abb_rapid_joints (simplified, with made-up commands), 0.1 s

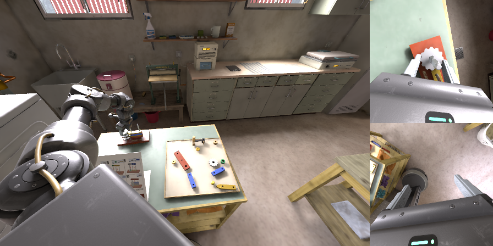R joints -26 134 18 109 -61 31 135, 450 -468 1202, 0 0 -100, 0 -100 0, 110. L joints 82 66 -121 57 -59 -4 13, 398 770 896, -10 36 -93, 96 27 0, 52. Torso joints 841. Base. Head 35 41. Camera 119 49 1545, 61 43 -66, 57 -82 0
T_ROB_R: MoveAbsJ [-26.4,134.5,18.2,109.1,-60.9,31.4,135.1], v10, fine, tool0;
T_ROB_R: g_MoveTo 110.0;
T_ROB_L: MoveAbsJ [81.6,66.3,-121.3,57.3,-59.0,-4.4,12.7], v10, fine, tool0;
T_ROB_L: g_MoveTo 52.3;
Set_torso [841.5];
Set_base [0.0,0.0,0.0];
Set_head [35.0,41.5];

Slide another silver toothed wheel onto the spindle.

T_ROB_L: MoveAbsJ [81.1,66.3,-121.1,57.0,-58.5,-3.8,12.5], v30, fine, tool0;
T_ROB_L: g_MoveTo 67.3;
Set_base [-0.1,0.0,0.0];
